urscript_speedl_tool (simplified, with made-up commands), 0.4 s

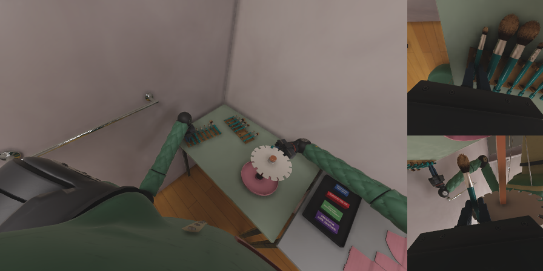R 364 642 413, -98 0 -21, 21 0 -98, 15. L -118 780 611, 0 100 0, 89 0 46, 8. Base. Camera 1565, 0 77 64, 100 0 0

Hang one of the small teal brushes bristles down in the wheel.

right: speedl(in_tool([0.001, -0.005, -0.030, 0.00, 0.00, 0.00]), a=5)
right: rq_move(219)
left: speedl(in_tool([0.001, 0.000, -0.033, 0.00, 0.00, 0.00]), a=5)
left: rq_move(239)
set_base([0.000, 0.000, 0.000])
